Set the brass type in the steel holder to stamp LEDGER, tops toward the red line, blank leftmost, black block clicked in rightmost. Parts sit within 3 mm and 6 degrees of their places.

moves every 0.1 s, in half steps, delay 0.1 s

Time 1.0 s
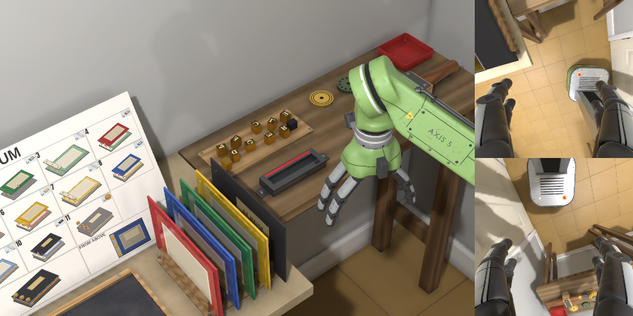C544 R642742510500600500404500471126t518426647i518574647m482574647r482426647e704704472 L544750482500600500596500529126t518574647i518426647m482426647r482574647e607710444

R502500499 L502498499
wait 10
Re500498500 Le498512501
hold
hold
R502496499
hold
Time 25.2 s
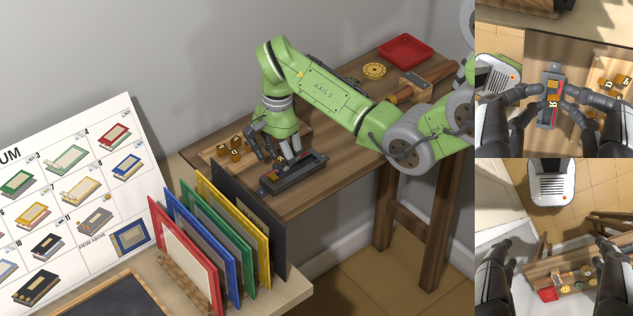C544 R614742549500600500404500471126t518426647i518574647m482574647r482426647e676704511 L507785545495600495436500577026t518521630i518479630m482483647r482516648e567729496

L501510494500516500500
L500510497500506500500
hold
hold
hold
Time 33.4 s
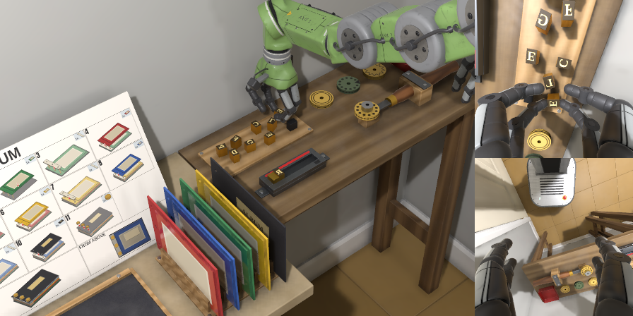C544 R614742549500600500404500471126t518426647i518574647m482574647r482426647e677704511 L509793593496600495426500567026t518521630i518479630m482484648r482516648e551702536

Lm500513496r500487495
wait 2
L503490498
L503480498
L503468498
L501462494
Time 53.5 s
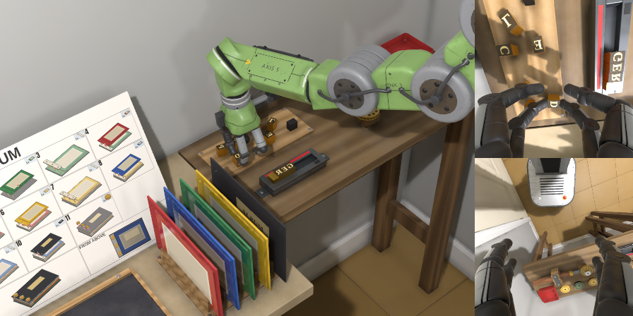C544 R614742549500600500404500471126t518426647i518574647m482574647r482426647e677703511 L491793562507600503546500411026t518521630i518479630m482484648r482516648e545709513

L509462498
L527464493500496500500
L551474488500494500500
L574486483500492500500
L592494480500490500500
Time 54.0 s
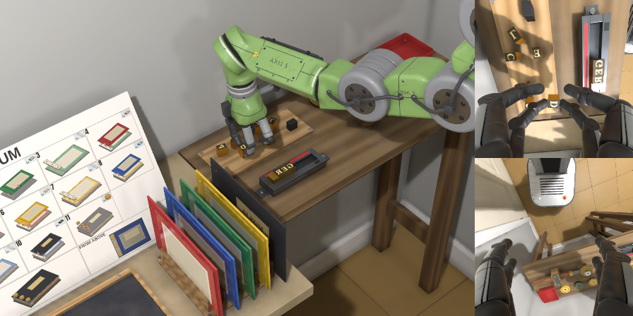C544 R614742549500600500404500471126t518426647i518574647m482574647r482426647e677703510 L498785561506600504548500412026t518521630i518479630m482484648r482516648e554711507

L599498477499488498500e573528454
L596500479499488498500e568526455
L579506482499490498500
L559512486499492498500
L534514492
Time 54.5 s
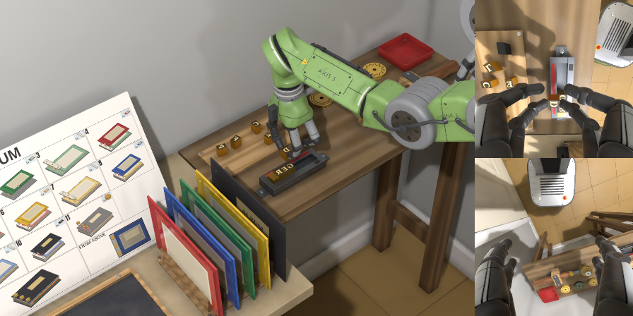C544 R614742549500600500404500471126t518426647i518574647m482574647r482426647e677703511 L520785556505600504556500417026t518521630i518479630m482484648r482516648e570717497

L515512497
L503506500
hold
hold
L502498496
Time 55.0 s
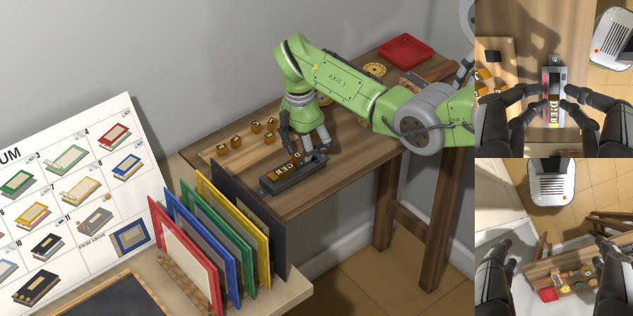C544 R614742549500600500404500471126t518426647i518574647m482574647r482426647e677703511 L523788556506600504557500418026t518521630i518479630m482484648r482516648e571717496

hold
L500500497
L496504498
L496508498
L499510498
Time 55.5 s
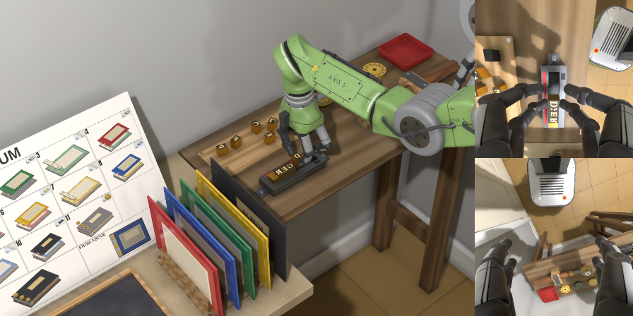C544 R614742549500600500404500471126t518426647i518574647m482574647r482426647e677703511 L522789555506600504557500418026t518521630i518479630m482484648r482516648e570718497

L503510498
L503510498
L502508499
L499506498
L498504497501498502500
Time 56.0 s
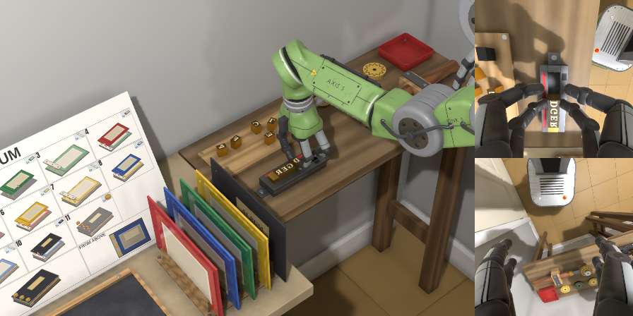C544 R614742549500600500404500471126t518426647i518574647m482574647r482426647e677703511 L522792555506600504557500418026t518521630i518479630m482484648r482516648e570718497

hold
hold
hold
Lm500494500r500506500
Lm500491500r500509500
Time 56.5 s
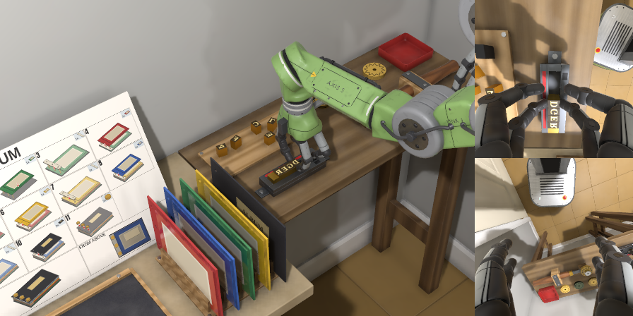C544 R614742549500600500404500471126t518426647i518574647m482574647r482426647e677703511 L522792555506600504558500419026t518521630i518479630m482484648r482516648e570718496

Lm500491500r500509500
Lm500495500r500505500
Lm500501499r500499499
Lr500497499
hold
Lr500498500
Lm500501500
hold
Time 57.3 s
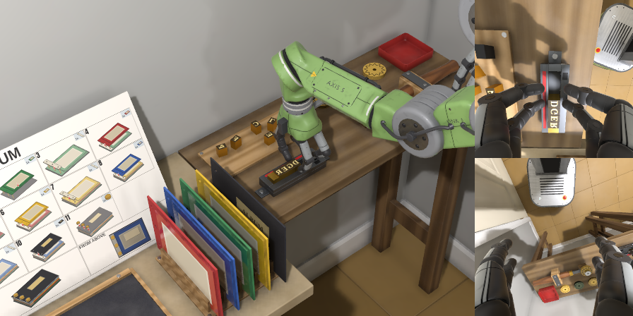C544 R614742549500600500404500471126t518426647i518574647m482574647r482426647e677703511 L522792555506600504558500419026t518521630i518479630m482478647r482521647e570718496

hold
L500490497
L502480499500502500500
L500472503500510500500
L498470507500522500500
L491476519500550500500
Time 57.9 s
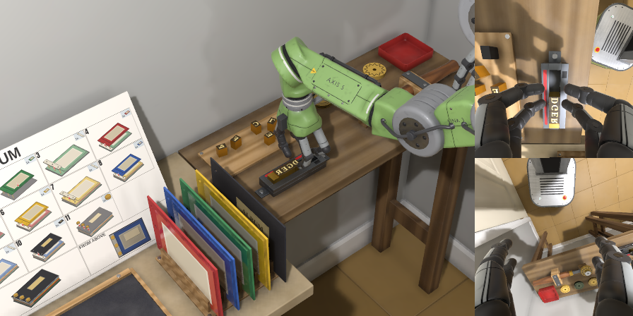C544 R614742549500600500404500471126t518426647i518574647m482574647r482426647e677703511 L521788555506600504554500416026t518521630i518479630m482479647r482521647e570717497

L484486532500576500500
L477494539500598500500
L472498543500608500500
L468498544500612500500
L465498543500610500500
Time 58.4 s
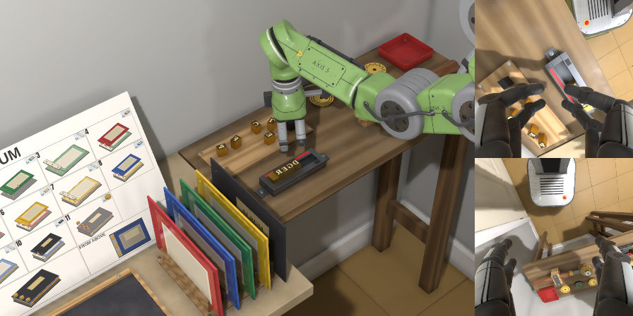C544 R614742549500600500404500471126t518426647i518574647m482574647r482426647e677703511 L516786564508600499480500402026t518521630i518479630m482479647r482521647e561714509

L468500538501598502500
L476504532501578502500
L486506518501548502500
L493508508501522502500
L498504501501506502500
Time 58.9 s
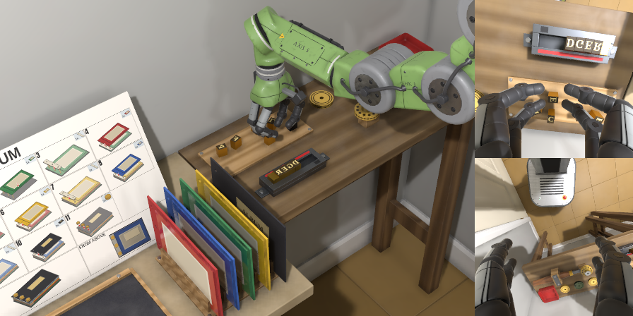C544 R614742549500600500404500471126t518426647i518574647m482574647r482426647e677703510 L509788572505600494423500436026t518521630i518479630m482479647r482521647e554711518

hold
L503498498
hold
hold
L501502502500502500500
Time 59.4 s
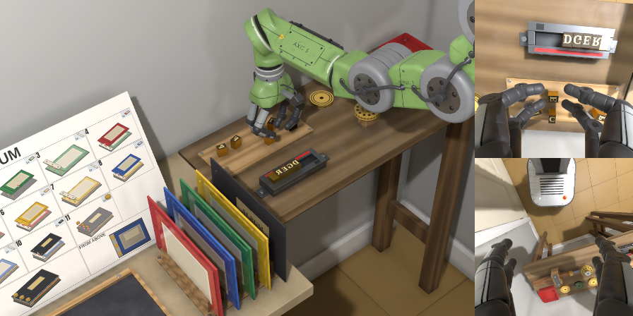C544 R614742549500600500404500471126t518426647i518574647m482574647r482426647e677703510 L508788572505600494422500437026t518521630i518479630m482479647r482521647e554711518

L502506503
L501512502
L502514499
L503516498
L503512500
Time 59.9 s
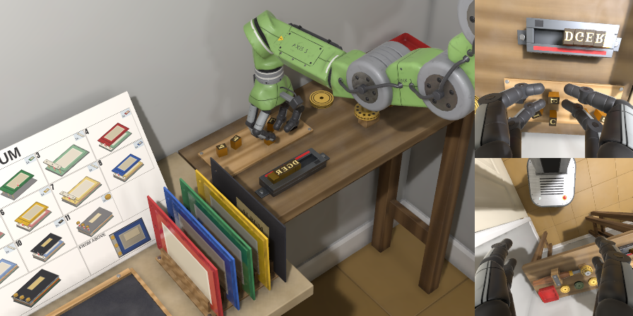C544 R614742549500600500404500471126t518426647i518574647m482574647r482426647e677703510 L508791573505600494422500438026t518521630i518479630m482479647r482521647e554712519

L502510499
L502506499
hold
hold
hold
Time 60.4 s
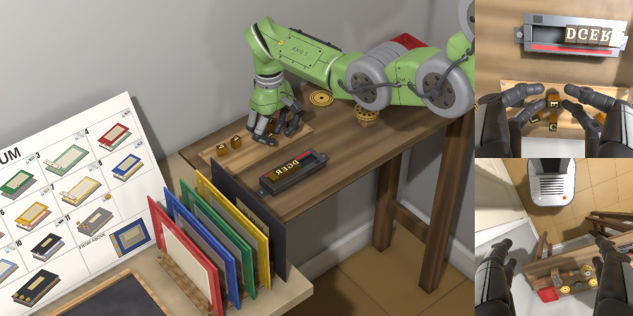C544 R614742549500600500404500471126t518426647i518574647m482574647r482426647e677703510 L508793573505600494422500438026t518521630i518479630m482479647r482521647e553712519

Lm500507500r500493500
hold
hold
Lm500504500r500496499
Lm500506499r500494498
Lm500508498r500491497
Lm500510497r500490497
Lm500511496r500488496
Lm500512495r500486495
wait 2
L502490499
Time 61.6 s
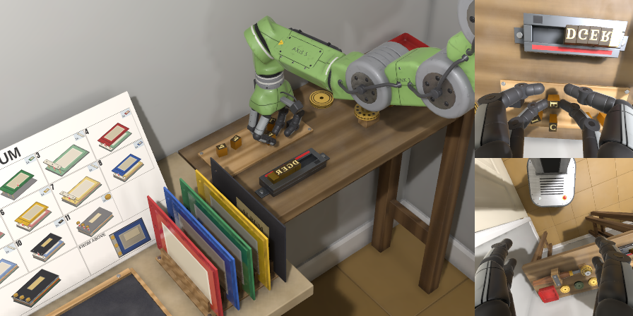C544 R614742549500600500404500471126t518426647i518574647m482574647r482426647e677703510 L508793573505600494422500438026t518521630i518479630m482484647r482516647e553712519

L502480499
L502468499
L505462496500494500500
L515466489500476500500
L524474482500454500500
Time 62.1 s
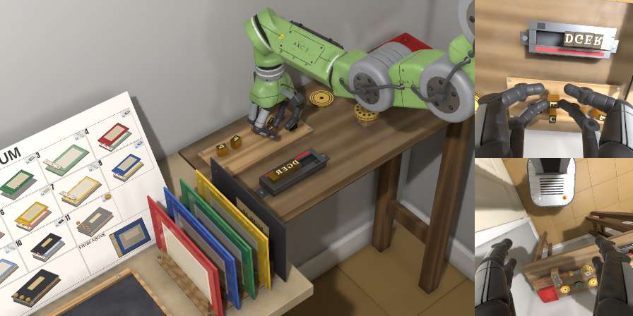C544 R614742549500600500404500471126t518426647i518574647m482574647r482426647e677703510 L509787572505600495426500433026t518521630i518479630m482484647r482516647e555711517

L536486471500428500500
L544492465500408500500
L546498461500396500500e539520452
L546498461499392498500
L542500462499392498500
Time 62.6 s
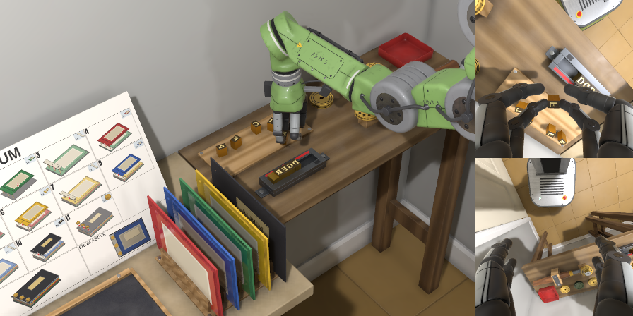C544 R614742549500600500404500471126t518426647i518574647m482574647r482426647e677703510 L519785564507600500497500400026t518521630i518479630m482484647r482516647e565715505

L536502464500398500500
L528506470500418500500
L519510479502442499500
L510512490502470499500
L505510496499488498500
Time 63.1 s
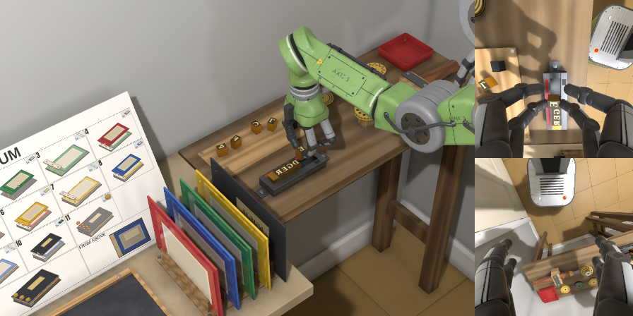C544 R614742549500600500404500471126t518426647i518574647m482574647r482426647e677703511 L525787558506600505557501418026t518521630i518479630m482484647r482516647e572717497

L502506499
hold
hold
hold
L502500496
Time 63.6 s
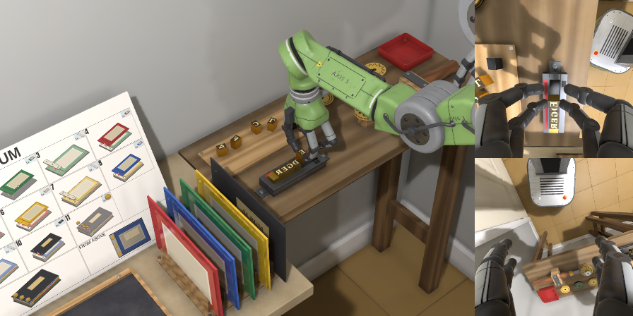C544 R614742549500600500404500471126t518426647i518574647m482574647r482426647e677703511 L525788558506600504558500419026t518521630i518479630m482484647r482516647e571717497

L501502494
L499506496
L502508499
L502510499
L502510499
